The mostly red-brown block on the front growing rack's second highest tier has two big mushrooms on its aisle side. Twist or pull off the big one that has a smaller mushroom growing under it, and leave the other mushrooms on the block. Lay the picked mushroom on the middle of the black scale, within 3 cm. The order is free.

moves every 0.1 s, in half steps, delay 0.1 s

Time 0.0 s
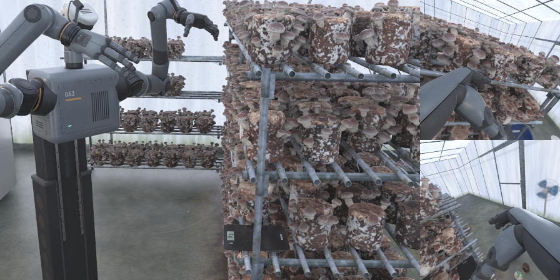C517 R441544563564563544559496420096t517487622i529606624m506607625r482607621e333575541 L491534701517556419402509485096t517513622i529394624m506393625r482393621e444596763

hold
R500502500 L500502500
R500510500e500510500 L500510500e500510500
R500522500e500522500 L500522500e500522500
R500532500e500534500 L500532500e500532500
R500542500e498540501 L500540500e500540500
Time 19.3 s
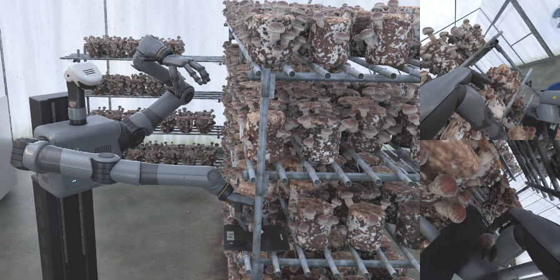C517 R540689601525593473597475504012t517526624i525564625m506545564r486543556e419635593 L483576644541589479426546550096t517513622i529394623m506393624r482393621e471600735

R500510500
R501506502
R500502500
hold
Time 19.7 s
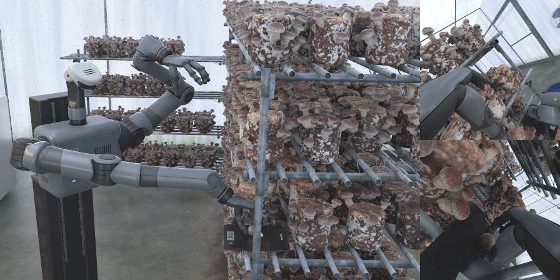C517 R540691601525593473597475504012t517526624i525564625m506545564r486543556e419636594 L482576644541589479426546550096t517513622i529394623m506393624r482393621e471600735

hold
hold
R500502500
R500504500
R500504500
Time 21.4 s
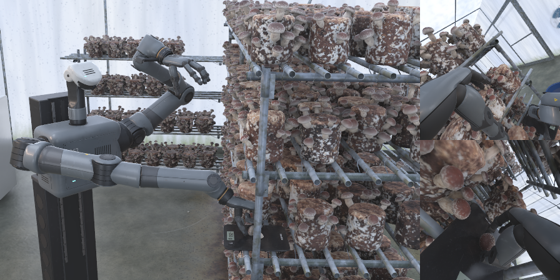C517 R540691601525593473597475504021t516521623i526571625m506545565r487542558e419636594 L482576644541589479426546550096t517513622i529394623m506393624r482393621e471600735

R500488500m500499508r500498507
R498478501m500500506r500499505
R492464501r500500503
R485456500m500500502r500500502
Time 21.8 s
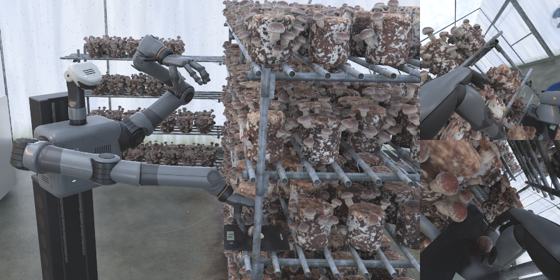C517 R539686601526593473597475504022t516520623i526573625m506544574r487540565e419633591 L483576644541589479426546550096t517513622i529394623m506393624r482393621e471600735

R464456493m500500501
R439462486
R419476478
R414486475
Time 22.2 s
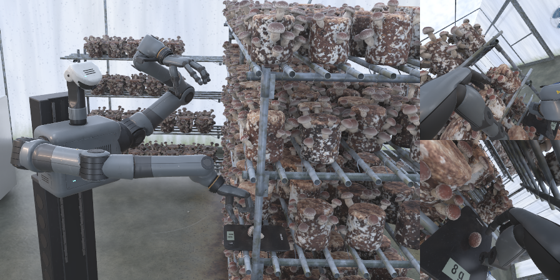C517 R528678599526593473596474504022t516520623i526573625m506544574r487540567e411624575 L483576644541589479426546550096t517513622i529394623m506393624r482393621e471600735

R412492476
R415492479
R424494480
R438496482
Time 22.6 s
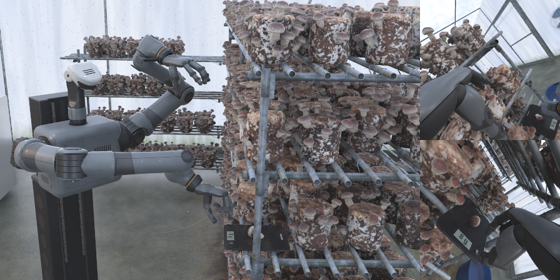C517 R510676594526593473596474504022t516520623i526573625m506544574r487540567e399618560 L482576644541589479426546550096t517513622i529394623m506393624r482393621e471600735

R454496487
R470498491
R486500496
R496500499
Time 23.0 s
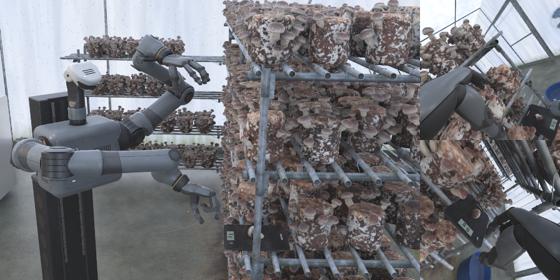C517 R502676592526593473597474504022t516520623i526573625m506544574r487540567e394616556 L482576644541589479426546550096t517513622i529394623m506393624r482393621e471600735

hold
hold
hold
hold
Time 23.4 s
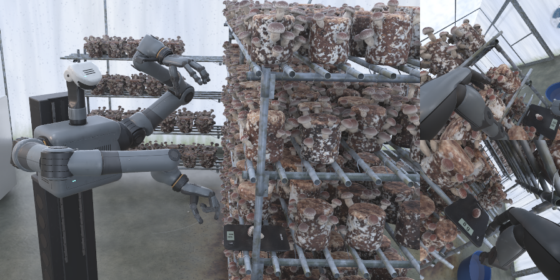C517 R502676592525593473597475504022t516520623i526573625m506544574r487540567e394616556 L482576644541589479426546550096t517513622i529394623m506393624r482393621e471600735

hold
hold
hold
